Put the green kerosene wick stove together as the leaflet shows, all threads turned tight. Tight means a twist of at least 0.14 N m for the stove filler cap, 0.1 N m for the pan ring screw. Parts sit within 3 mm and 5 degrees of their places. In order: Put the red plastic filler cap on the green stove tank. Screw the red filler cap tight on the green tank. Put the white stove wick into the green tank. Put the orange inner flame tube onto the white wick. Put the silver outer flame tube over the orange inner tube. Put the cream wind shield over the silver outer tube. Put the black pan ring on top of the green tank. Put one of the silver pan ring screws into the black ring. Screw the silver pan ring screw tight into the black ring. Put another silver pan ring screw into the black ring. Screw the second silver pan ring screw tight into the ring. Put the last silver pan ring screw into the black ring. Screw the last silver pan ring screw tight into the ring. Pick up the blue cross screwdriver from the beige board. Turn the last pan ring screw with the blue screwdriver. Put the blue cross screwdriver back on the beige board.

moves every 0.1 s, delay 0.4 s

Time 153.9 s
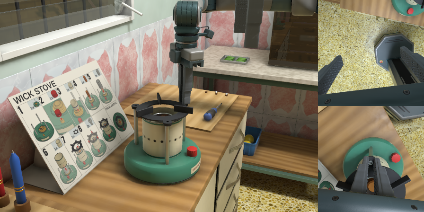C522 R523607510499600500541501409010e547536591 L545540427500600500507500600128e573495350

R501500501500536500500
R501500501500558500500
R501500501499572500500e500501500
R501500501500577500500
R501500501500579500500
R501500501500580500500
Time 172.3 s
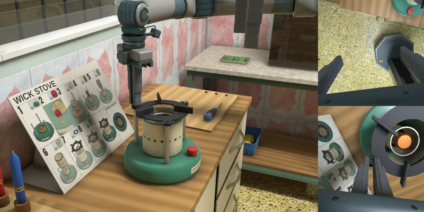C522 R485606505500600500536500407010e540538570 L545540427500600500507500600128e573495350

R502501501500582500500
R502501501500582500500e501503499
R502501501500582500500
R502501501500582500500
R502501501500583500500e500505497
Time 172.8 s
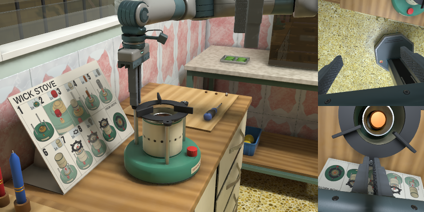C522 R485606505500600500446500416010e540540570 L545540427500600500507500600128e573495350

R502501501499583500500
R502501501499583500500
R502501501500582500500
R502501501500582500500e501506498
R502501501500582500500
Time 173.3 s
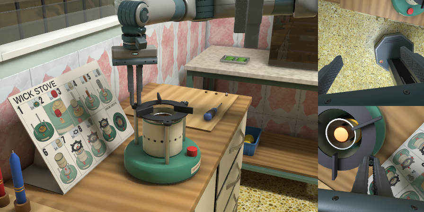C522 R485606505500600500400500508010e540541570 L545540427500600500507500600128e573495350

R502501501499582500500
R502501501499582500500
R502501501499582500500e500507497
R502501501500582500500
R502501501500583500500
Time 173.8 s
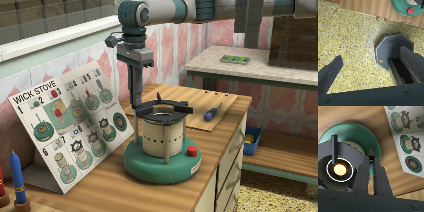C522 R485606505499600500470500595010e540543570 L545540427500600500507500600128e573495350

R502501501499583500500
R502501501499583500500e500509496
R502501501499582500500
R501501501499582500500
R501501501499578500500e501510496
